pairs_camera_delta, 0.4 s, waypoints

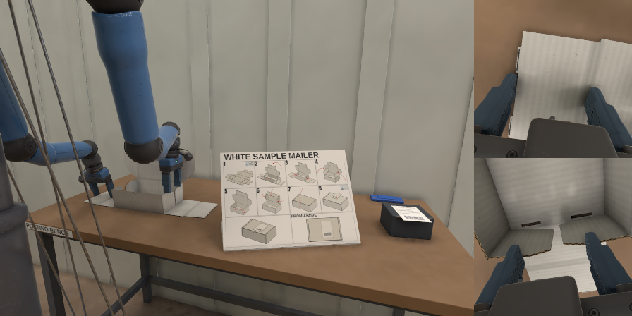R -260 115 1115, 0 98 21, 30 -20 93, 72. L -598 161 1247, 10 89 45, 95 5 -30, 80. Base. Camera 1296, -1 -98 -22

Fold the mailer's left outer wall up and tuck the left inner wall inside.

R: position x=+1 y=+7 z=+1 rotation rx=-0.3 ry=-0.1 rz=+0.2 grip=+1 | L: position x=+7 y=-5 z=-1 rotation rx=+2.3 ry=-4.3 rz=+7.1 grip=-1 | base forward=+0 left=+0 turn_left=+0.0
